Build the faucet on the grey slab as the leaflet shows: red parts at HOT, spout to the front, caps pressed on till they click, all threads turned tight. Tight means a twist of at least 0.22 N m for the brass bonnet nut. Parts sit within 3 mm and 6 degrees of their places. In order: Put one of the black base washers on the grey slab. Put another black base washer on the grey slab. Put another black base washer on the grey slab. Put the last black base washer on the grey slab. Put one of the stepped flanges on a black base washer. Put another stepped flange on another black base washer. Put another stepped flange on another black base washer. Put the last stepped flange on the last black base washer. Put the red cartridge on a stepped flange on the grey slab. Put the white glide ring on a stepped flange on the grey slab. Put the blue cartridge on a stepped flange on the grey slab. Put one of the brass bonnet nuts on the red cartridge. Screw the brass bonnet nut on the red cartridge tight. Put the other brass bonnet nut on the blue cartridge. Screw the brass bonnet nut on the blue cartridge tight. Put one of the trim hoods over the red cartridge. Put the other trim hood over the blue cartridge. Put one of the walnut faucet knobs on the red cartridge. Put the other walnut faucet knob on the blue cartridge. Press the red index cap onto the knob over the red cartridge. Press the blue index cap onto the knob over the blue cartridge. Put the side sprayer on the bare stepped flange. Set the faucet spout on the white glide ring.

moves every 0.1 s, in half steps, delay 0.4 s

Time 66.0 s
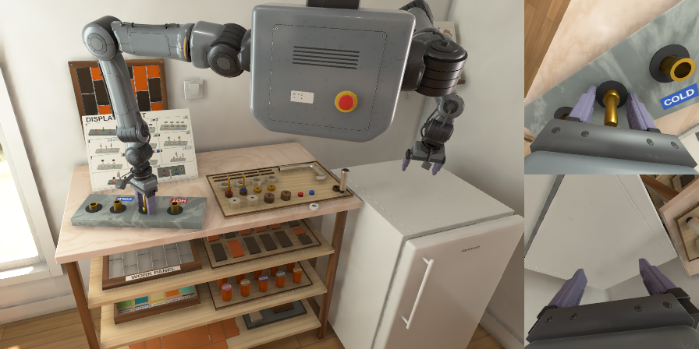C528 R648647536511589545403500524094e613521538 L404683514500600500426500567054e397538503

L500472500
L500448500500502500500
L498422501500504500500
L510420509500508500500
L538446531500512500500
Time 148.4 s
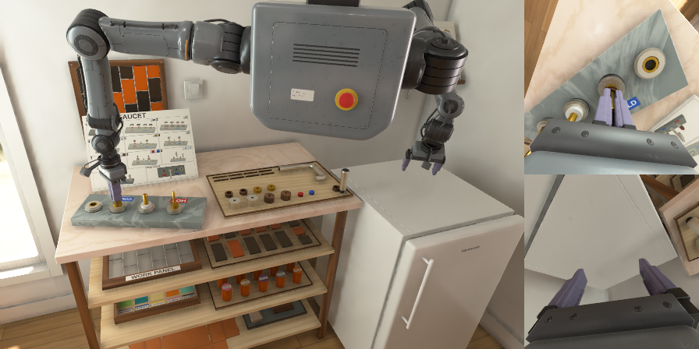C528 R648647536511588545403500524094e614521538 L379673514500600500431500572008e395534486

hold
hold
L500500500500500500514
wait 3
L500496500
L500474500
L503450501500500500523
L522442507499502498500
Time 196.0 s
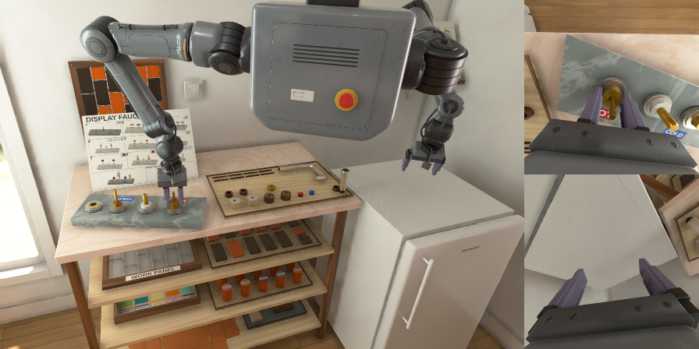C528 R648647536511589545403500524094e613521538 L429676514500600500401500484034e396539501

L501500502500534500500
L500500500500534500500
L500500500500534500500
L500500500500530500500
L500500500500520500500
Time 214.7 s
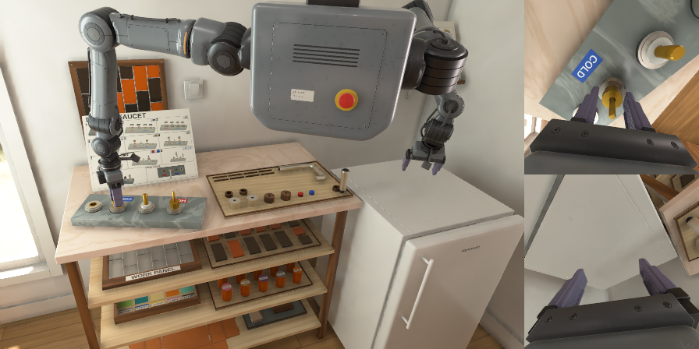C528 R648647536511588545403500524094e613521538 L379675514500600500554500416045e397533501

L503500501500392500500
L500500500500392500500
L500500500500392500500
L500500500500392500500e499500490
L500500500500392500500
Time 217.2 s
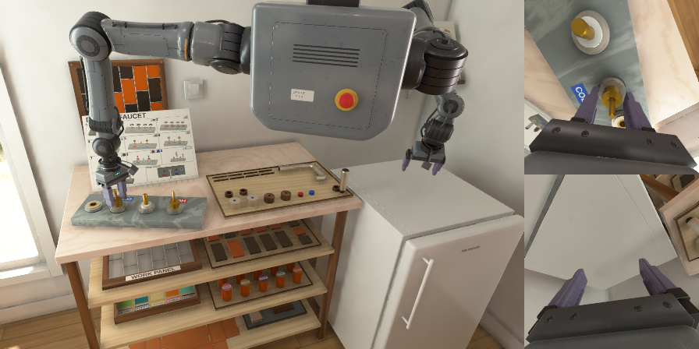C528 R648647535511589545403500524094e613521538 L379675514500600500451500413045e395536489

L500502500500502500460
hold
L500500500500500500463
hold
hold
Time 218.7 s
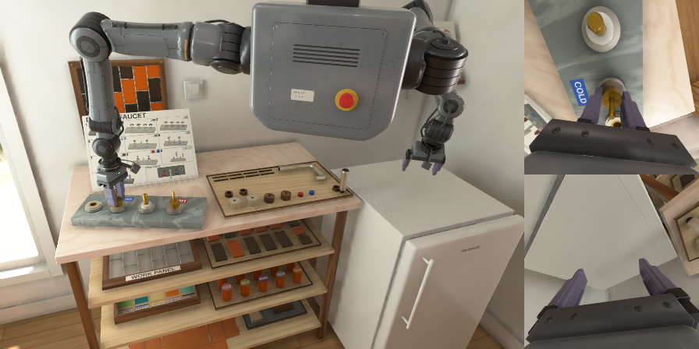C528 R648647535511589545403500524094e613521538 L379676513500600500457500410033e395536490

L500500500500608500500
L500500500500608500500
L500500500499608498500
L500500500499608498500
L500500500499608498500
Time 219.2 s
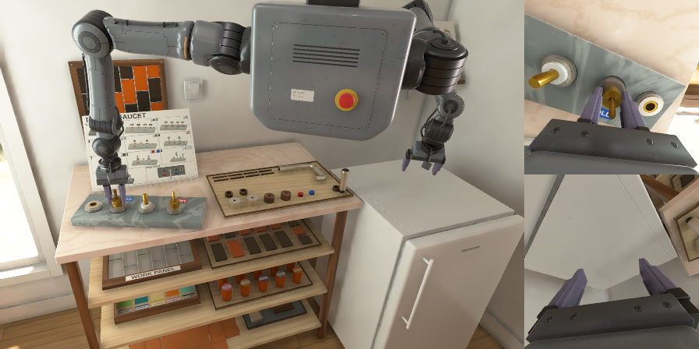C528 R648647536511589545403500524094e613521538 L379676513500600499402500480033e395534494

L500500500499608498500
L500500500500608500500
L500498500500608500500e500498500
L500498500500608500500
L498498501500608500500
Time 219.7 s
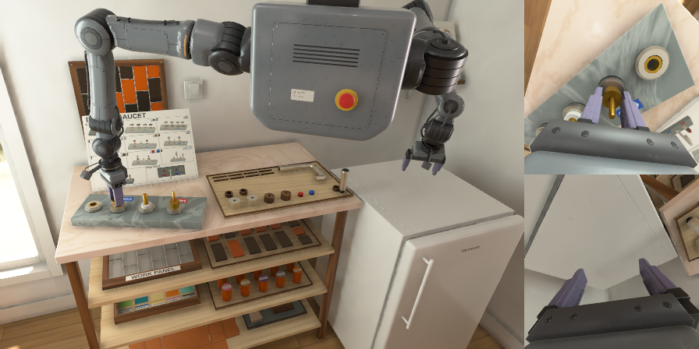C528 R648647536511589545403500524094e613521538 L379676513500600500441500581033e396534497

L498498501500608500500
L498498501500608500500
L500498500500608500500
L501498502500608500500
L501498502500608500500
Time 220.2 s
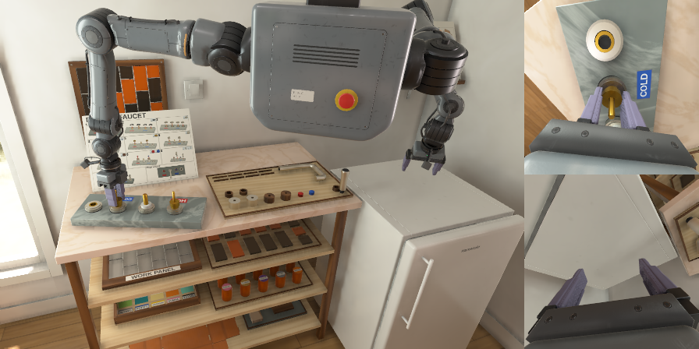C528 R648647535511589545403500524094e613521538 L379676513500600500540500592033e396533499

L500498500500608500500
L500498500500608500500e499500498
L500498500500608500500
L501498502500608500500
L501498502500608500500
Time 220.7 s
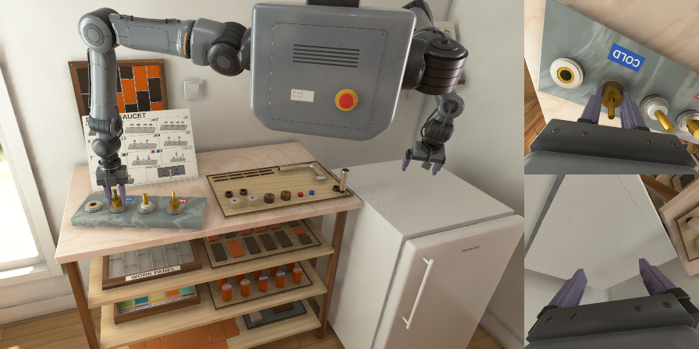C528 R648647535511589545403500524094e613521538 L379676513500600500599500512033e397533501

L501498502500608500500
L500498500500602500511
L500498500500562500500
L500498500500520500500
hold
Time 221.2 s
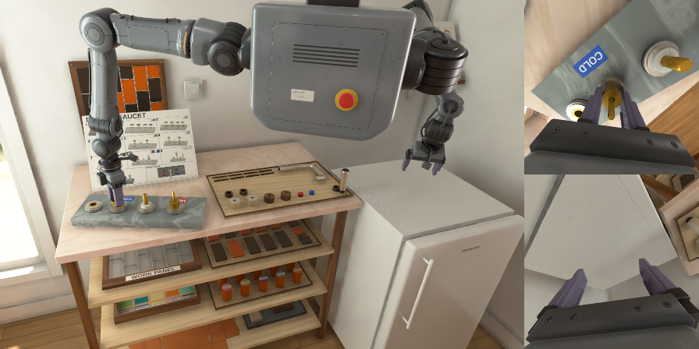C528 R648647535511589545403500524094e613521538 L379676513500600500560500420033e397533502

hold
hold
hold
hold
hold
hold
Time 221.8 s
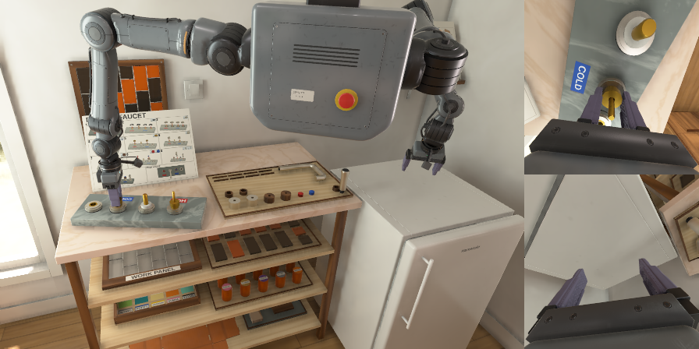C528 R648647536511589545403500524094e613521538 L379676513500600500516500401033e397533503

L500500500500494500500
L500500500500454500500
L500500500500412500500
L500500500500396500500
L500500500500394500500
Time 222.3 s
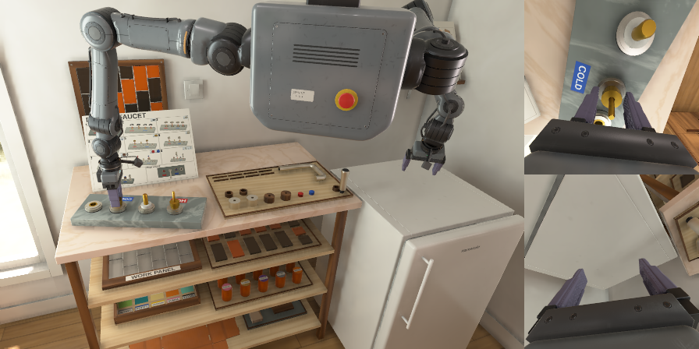C528 R648647536511588545403500524094e613521538 L379676514500600500517500401044e397533503

L498500501500392500500e498500488
L499500498498392501500
L500500500500392500500
L500500500500392500500
L501500502500392500500
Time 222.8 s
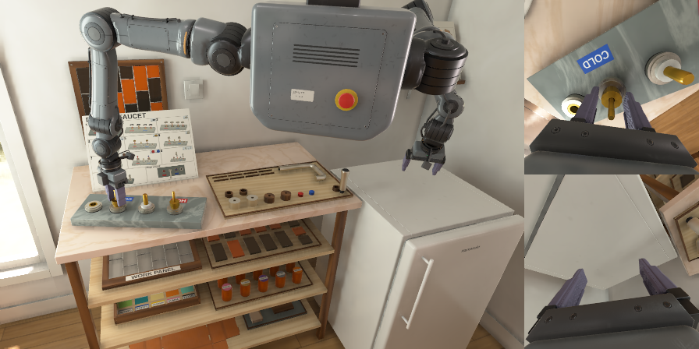C528 R648647536511588545403500524094e613521538 L379676514500600500585500448044e397533502

L500500500500392500500
L500500500500392500500
L500500500500392500500
L500500500500392500500e497502486
L500500500498392501500
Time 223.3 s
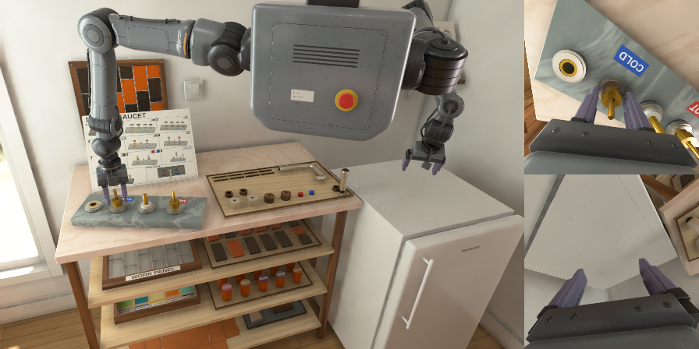C528 R648647536511588545403500524094e613521538 L379676514500600500588500548044e396533500

L500500500498392501500
L500500500501392502500
L500500500501392502500
L500500500500392500500
L500500500500392500500
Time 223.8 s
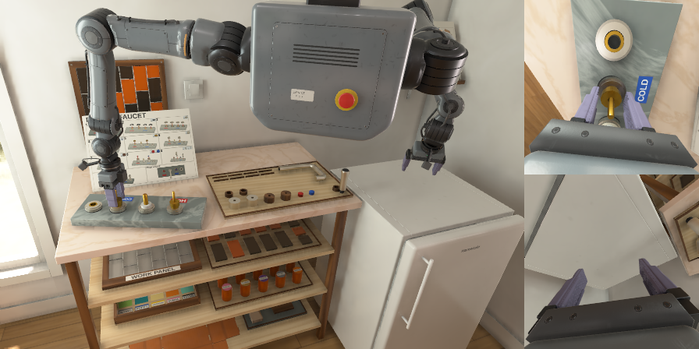C528 R648647535511589545403500524094e613521538 L379676514500600500503500600044e396533498

L500500500500392500500e498504488
L500500500500392500500
L500500500500394500500
L499500498500394500500
L500500500500392500500e498502482
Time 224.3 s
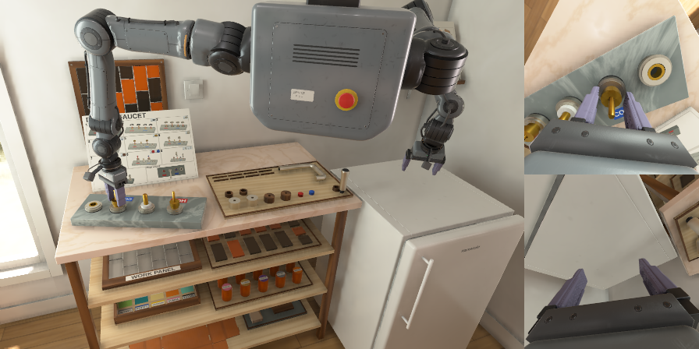C528 R648647536511588545403500524094e613521538 L379676514500600500415500553044e396534497

L500500500500392500500
L501500502500392500500e501502502
L499500498500392500500
L500500500500400500500
L500500500500438500500
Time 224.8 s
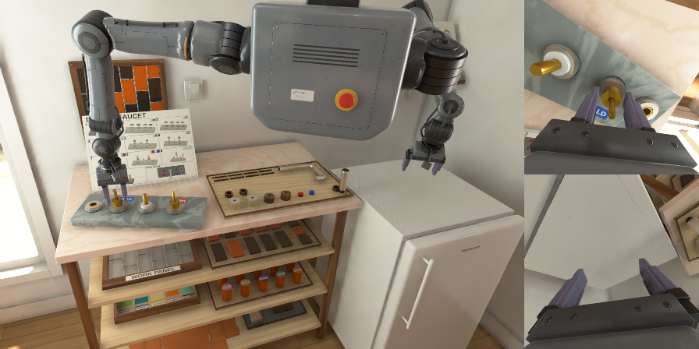C528 R648647536511588545403500524094e613521538 L379676514500600500411500454044e395535493

hold
L500500500500498500500
L500500500500500500460
L500500500500500500460
L500500500500500500460
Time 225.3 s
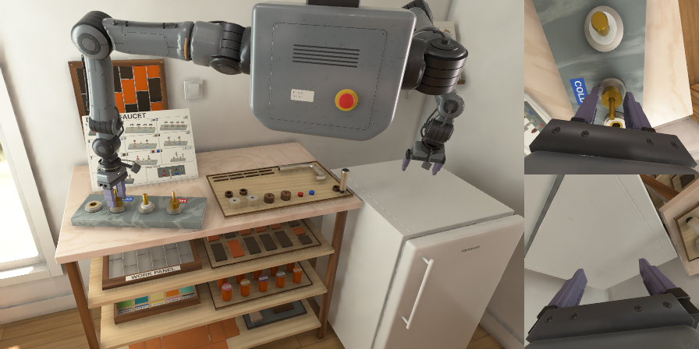C528 R648647536511588545403500524094e613521538 L379676513500600500471500404044e395535492

hold
hold
hold
hold
L501500502500500500462
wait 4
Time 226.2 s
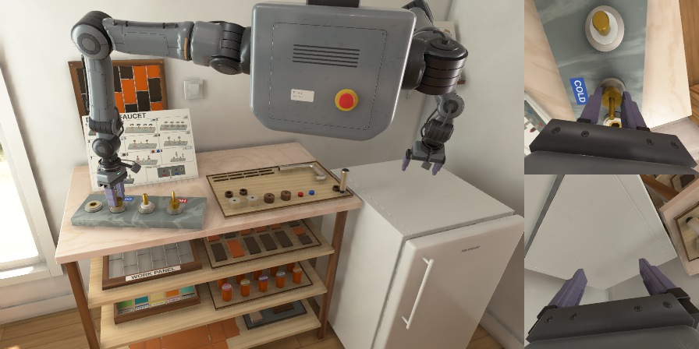C528 R648647536511589545403500524094e613521538 L379676513500600500471500404034e395535492

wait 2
L500500500500546500500
L500500500500592500500
L500500500500608500500
L501500502500608500500
L501500502500608500500e500502506
L501500502499608498500
L500500500499608498500
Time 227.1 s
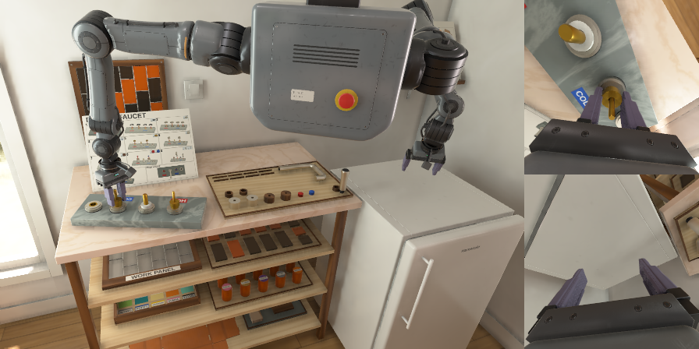C528 R648647536511589545403500524094e613521538 L379676513500600500440500420034e395535493

L500500500500608500500
L501500502499608498500
L501500502499608498500
L501500502499608498500
L500500500499608498500
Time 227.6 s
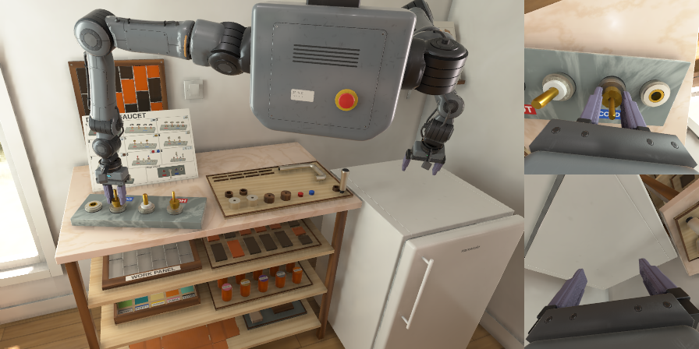C528 R648647535511589545403500524094e613521538 L379676513500600500401500511034e396534496

L500500500499608498500
L500500500499608498500e500500500
L500500500500608500500
L501500502500608500500
L500500500500608500500
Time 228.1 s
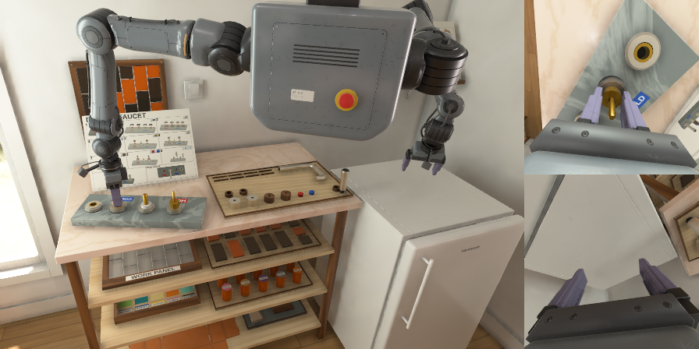C528 R648647536511589545403500524094e613521538 L379676513500600500469500595034e396533499

L500500500500608500500
L500500500500608500500
L500500500500608500500
L500500500500608500500
L500500500499608498500
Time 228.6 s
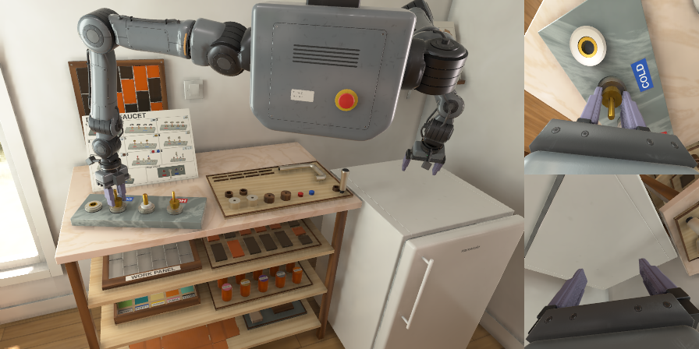C528 R648647536511589545403500524094e613521538 L379676513500600500566500575034e396533500

L500498500499608498500
L500498500500608500500
L500498500500608500500e499500498
L500498500499608498500
L500498500499608498500
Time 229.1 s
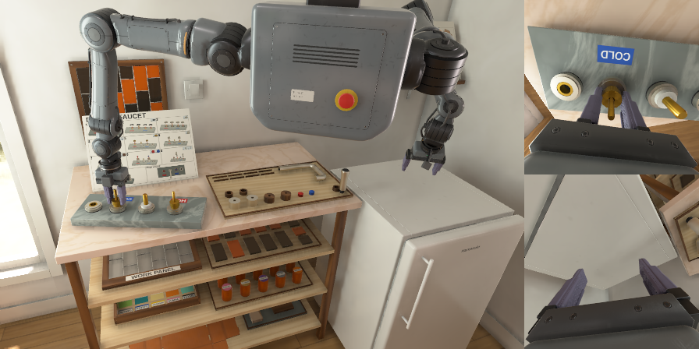C528 R648647536511589545403500524094e613521538 L379676513500600500598500481034e397533502

L500498500500602500511
L500498500500562500500
L500500500499520498500
hold
hold
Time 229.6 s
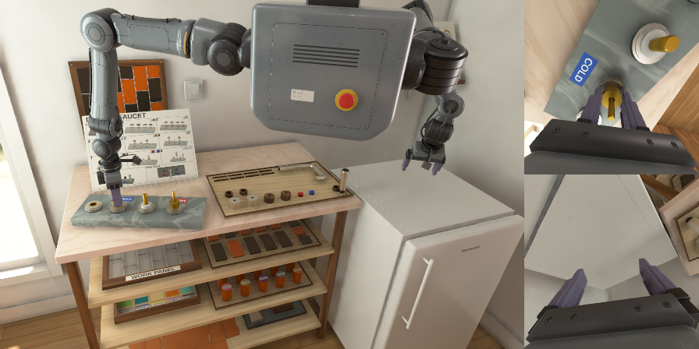C528 R648647536511588545403500524094e613521538 L379676513500600500534500406034e397533503

hold
L498500501500492500500
L498500501501454502500
L500500500499414503500
L502500499500396500500
